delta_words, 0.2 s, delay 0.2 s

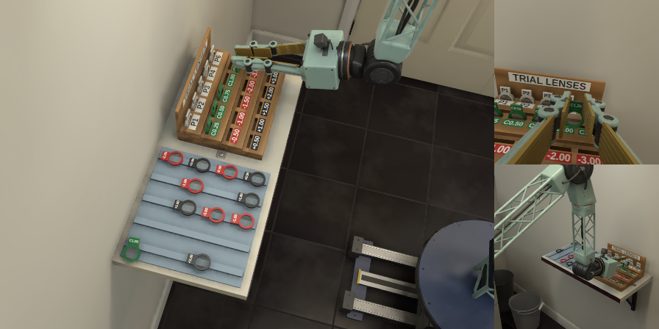R 52 1038 881, -94 27 22, 23 1 97, 22. Base. Camera 1146, 5 87 49, 100 -6 0

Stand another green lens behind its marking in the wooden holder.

R left 9 down 18 away 38 tipaway 4 cw 1 tipleft 11 close 10 B500500500
